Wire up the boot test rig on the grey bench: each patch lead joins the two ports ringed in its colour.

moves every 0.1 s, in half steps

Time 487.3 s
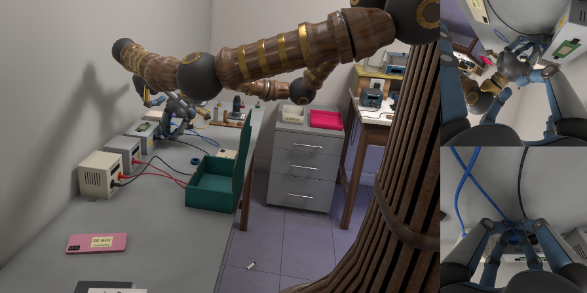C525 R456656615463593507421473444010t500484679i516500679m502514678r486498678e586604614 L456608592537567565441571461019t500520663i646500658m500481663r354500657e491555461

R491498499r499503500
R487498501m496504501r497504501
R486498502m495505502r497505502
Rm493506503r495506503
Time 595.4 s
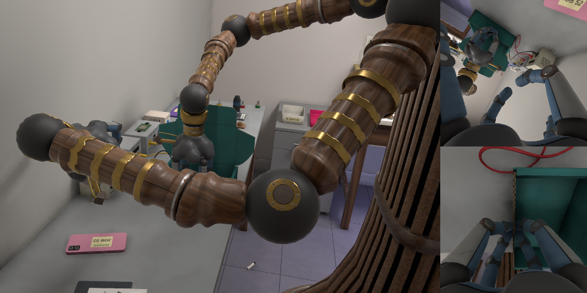C525 R485653507500600500584499554006t500487677i513500678m500513677r488500678e517549600 L438608460518554582466582454017t500519663i646500657m500482663r354500658e525578370

Rt500504498r509504495
Rt500503498i493498496m499494497r507503496
Rt500501499i497499499m500498499r502501499
Rt500499500i501500500m500501500r499500500
Rt500499500i501500500m500501500r499500500
Rt500498500i502500500m500502500r498500500
Rt500497500i502499500m500503500r497501500
Rt500493500i507499500m499507500r493501500
Rt500490501i511499500m499510501r490501501
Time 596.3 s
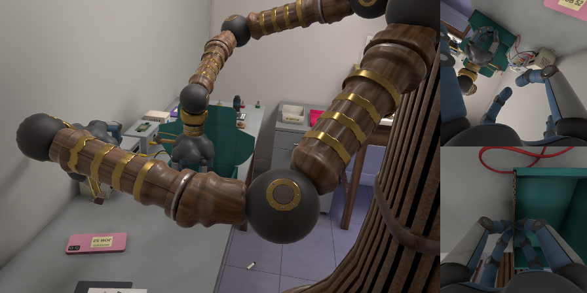C525 R485653507500600500584499554014t500483678i516500678m501517678r484500678e517549600 L438608460518554582466582454017t500519663i646500657m500482663r354500658e525577370

Rr491500501
hold
hold
Rm500501500
Rm500501500
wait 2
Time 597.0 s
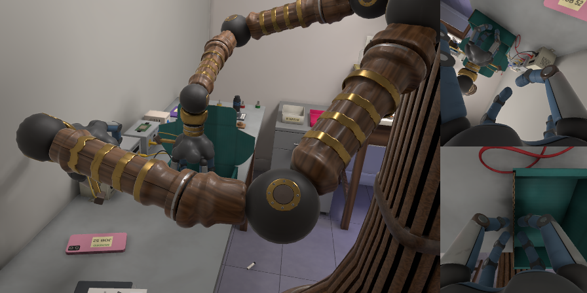C525 R485653507500600500584499554031t500475679i526500679m500525679r475500679e517549600 L438608460518554582466582454017t500519663i646500657m500482663r354500658e525577370

R503486501
R503472501
R503460501
R503448501
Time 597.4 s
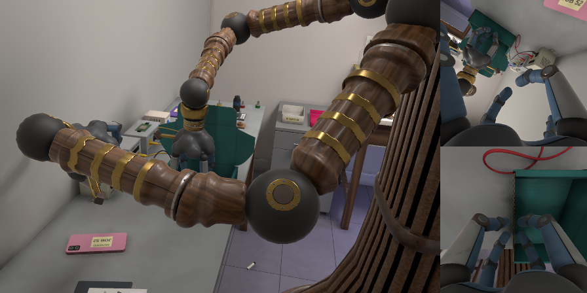C525 R485648507500600500584500554031t500475679i526500679m500526679r475500679e517546601 L438608460519554582466582454017t500519663i646500657m500482663r354500658e525577370

R502432504500504500500
R500418504500508500500e493456514
R500402504499516498500e493450514
R498388505499522498500e495448515
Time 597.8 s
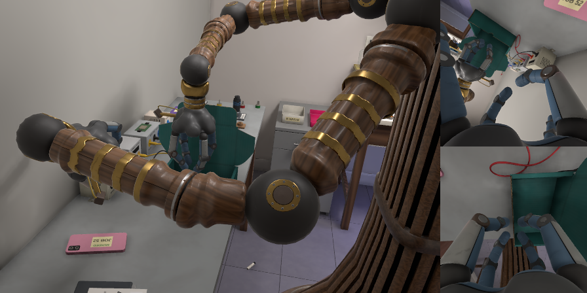C525 R485630508500600500587500549031t500475679i526500679m500526679r475500679e516537605 L438608460519554582466582454017t500519663i646500657m500482663r354500658e525578370

R497382508500524500500e495442513
R499380507500524500500
R499380507501524497500
R497382508501526497500e496440506
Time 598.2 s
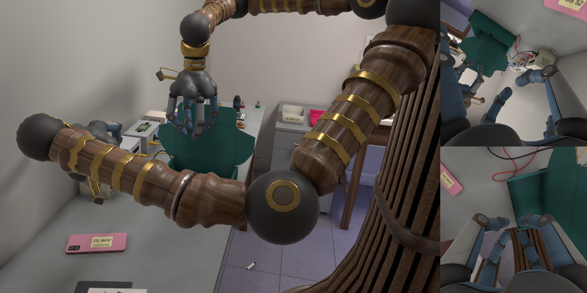C525 R484604509500600500595500532031t500475679i526500679m500526679r475500679e516524608 L438607460519554582466582454017t500519663i646500657m500482663r354500658e525578370

R497390514500528500500e502442510 Le493494503
R498400527500530500500e510450518 Le495492504
R498418546499536498500e518460532
R496440564499542498500e529470544 Le493498505
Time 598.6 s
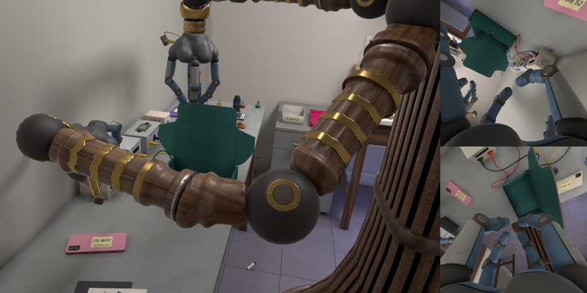C525 R483582515500600499600500508031t500475679i526500679m500526679r475500679e518512614 L438608460518553582466582454017t500519663i646500657m500482663r354500658e525577370

R496458584500548500500e541480557
R495472597502552499500e548488563
R496482606501554497500e555492566 Le493496505
R495492608499554498500e563494567
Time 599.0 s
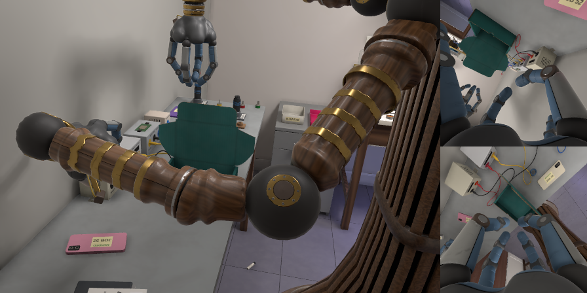C525 R482575535500600499595500469031t500475679i526500679m500526679r475500679e530508628 L438607460518554582466582454017t500519663i646500657m500482663r354500658e525576370

R494502611500552500500
R492504616502550499500
R493512618502550499500e566506555
R493514618502550499500e563502547
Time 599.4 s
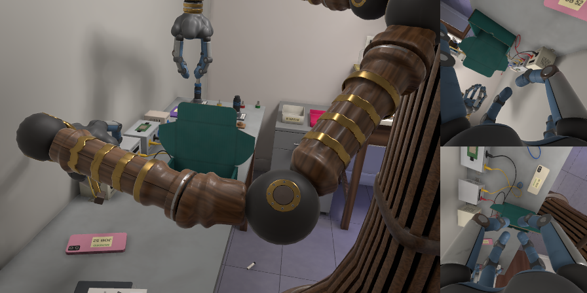C525 R480577560500600499576499435031t500475679i526500679m500526679r475500679e546509642 L438607460518554582466582454017t500519663i646500657m500482663r354500658e525578370

R493512618502550499500e561506542
R492512612501548502500e556512535
R496510588501538502500e543510525
R499506561502526499500e522504512
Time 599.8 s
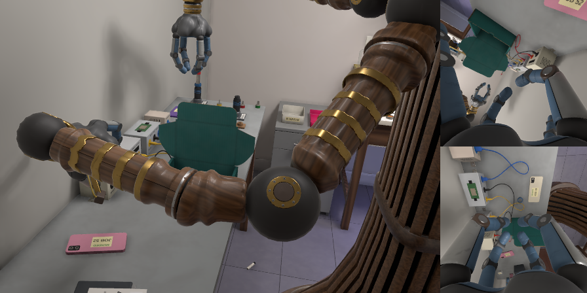C525 R478579584500600499549499413031t500475679i526500679m500526679r475500679e559511651 L438607460518554582466582454017t500519663i646500657m500482663r354500658e525577370

R499504533502514499500e505502502
R498500512
hold
hold
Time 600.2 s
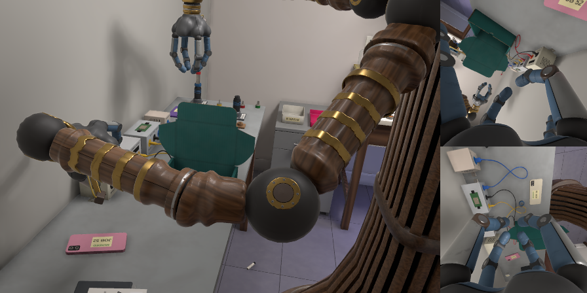C525 R477580588500600499543499410031t500475679i526500679m500526679r475500679e561511652 L438608460518554582466582454017t500519663i646500657m500482663r354500658e525577370

hold
hold
R524504512501510502500
R548510528501520502500
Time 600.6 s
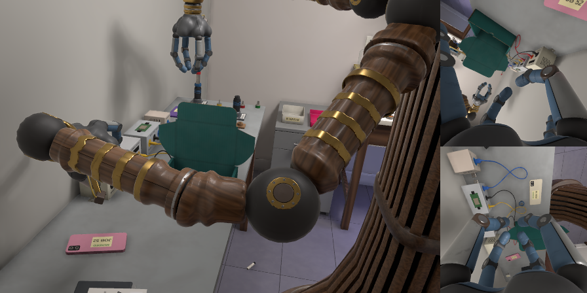C525 R479581589500600500540500409031t500475679i526500679m500526679r475500679e563511653 L438608460519554582466582454017t500519663i646500657m500482663r354500658e525577370

R575516545500530500500
R594520554499538498500e593508537
R601522560500542500500
R601520560500542500500
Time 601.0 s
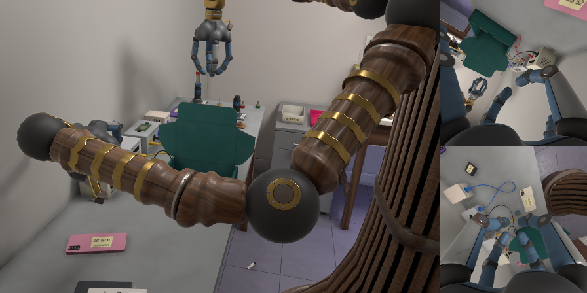C525 R498585601499600500514500401031t500475679i526500679m500526679r475500679e584513660 L439607461518554582466582454017t500519663i646500657m500482663r354500658e525578370

R600522558499542498500
R599522556499540498500e612510514
R599524556499540498500 Le495496504
R599526556501542497500
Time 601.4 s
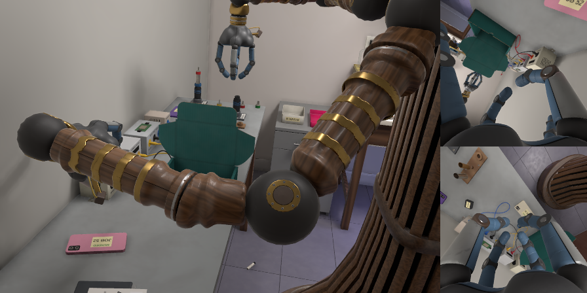C525 R520590613499600499482499402031t500475679i526500679m500526679r475500679e612516664 L439607461519554582466582454017t500519663i646500657m500482663r354500658e525578370

R597532555501542497500
R595542551499540498500
R591548551500538500500
R586552546502538499500
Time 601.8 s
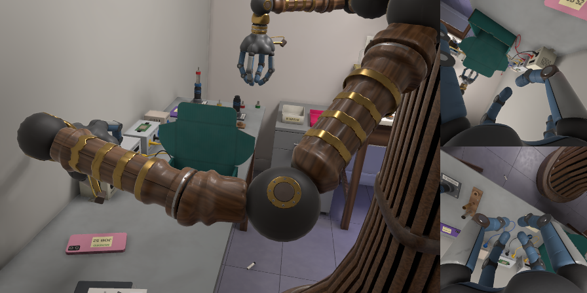C525 R541600625499600499453499412031t500475679i526500679m500526679r475500679e640522660 L439607461518554582466582454017t500519663i646500657m500482663r354500658e525577370

R566542533502530499500
R546530522502520499500e541500485
R536524518501516497500e519444499
R536522518499516498500e506394504 Le494498502
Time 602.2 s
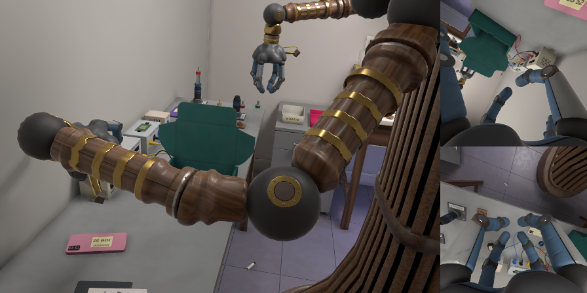C525 R552608632500600500437500422031t500475679i526500679m500526679r475500679e653520656 L439607461518554582466582454017t500519663i646500657m500482663r354500658e524577370

R538522519500516500500e498380501
R549530525501520502500e497386493
R560536529500524500500e498392490
R568540534500528500500e495410487
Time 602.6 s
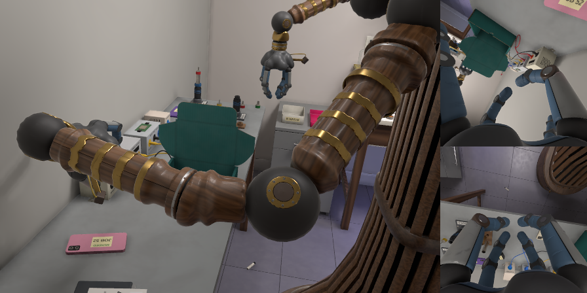C525 R563615637500600500426500433031t500475679i526500679m500526679r475500679e653495654 L438607461518554582466582454017t500519663i646500657m500482663r354500658e524577370

R575548540500534500500e496428486
R578552541500536500500e497446488
R564540534500528500500e499466492
R544524523500518500500e498482496
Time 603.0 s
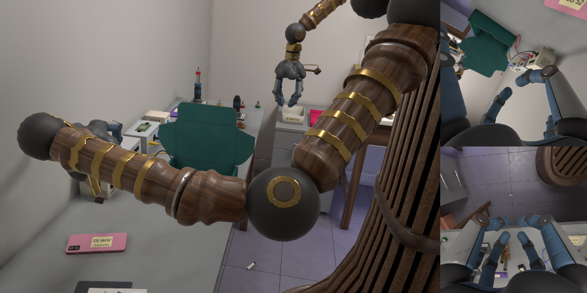C525 R578626646500600500412500453031t500475679i526500679m500526679r475500679e653483652 L439607461518554582466582454017t500519663i646500657m500482663r354500658e524577370

R524512510502510499500e496494500
R510504502e494498502
R504500498500500500500
hold
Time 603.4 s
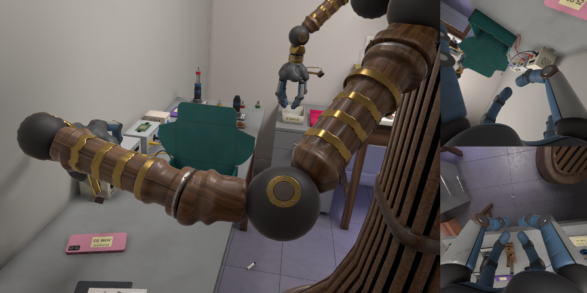C525 R581628648500600500410500457031t500475679i526500679m500526679r475500679e654482651 L438607461518554582466582454017t500519663i646500657m500482663r354500658e524577370

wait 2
R501498497
hold
R500498496
R500498496
